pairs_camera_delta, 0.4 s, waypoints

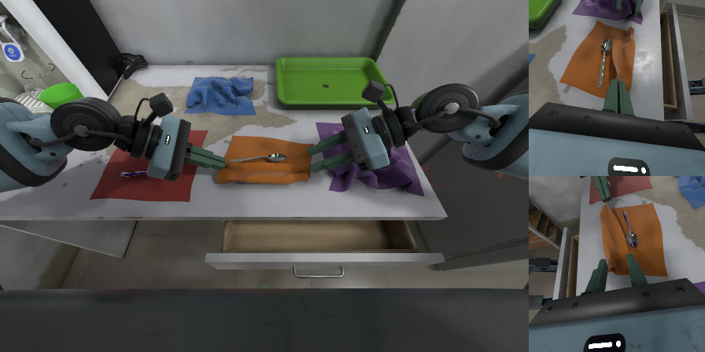R 107 -37 400, -81 32 49, -1 -84 54, 34. L -99 -28 404, 79 25 57, 1 91 -42, 2. Base. Head 0 57. Camera 496, 0 -54 -84

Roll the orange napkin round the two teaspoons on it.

R: position x=+0 y=+0 z=+0 | L: position x=+0 y=+7 z=-13 rotation rx=+2.5 ry=+0.3 rz=+0.5 grip=-2 | base forward=+0 left=+0 turn_left=+0.0 | head pan=-0.1 tilt=-0.1
